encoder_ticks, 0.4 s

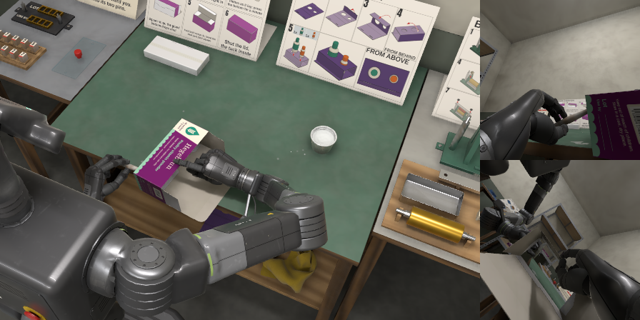R joints 73 36 -122 71 30 65 19, 445 -64 850, 18 82 -54, -25 57 78, 0, tips 32 78 95, 28 110 121, 5 40 64, -10 38 59, -22 37 54. L joints 23 36 -92 99 -91 -92 148, 374 112 844, 93 -31 -18, -30 -42 -86, 9, tips 15 -35 124, 24 -58 125, 5 -59 125, -10 -42 56, -22 -42 51. Torso joints 310. Base. Camera -232 -493 1976, 54 24 -81, 42 -91 1
2880,2463,659,2855,2389,2790,2260,0,32,78,95,28,110,121,5,40,64,-10,38,59,-22,37,54,2305,2459,1004,3173,1015,996,3737,9,15,-35,124,24,-58,125,5,-59,125,-10,-42,56,-22,-42,51,310,0,0,2048

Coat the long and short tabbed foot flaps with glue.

2881,2462,655,2856,2384,2777,2256,0,33,78,95,29,92,125,5,40,64,-10,38,59,-22,37,54,2304,2450,1005,3171,1015,996,3731,0,18,-46,121,23,-54,124,5,-53,122,-11,-42,57,-21,-41,51,310,0,0,2048
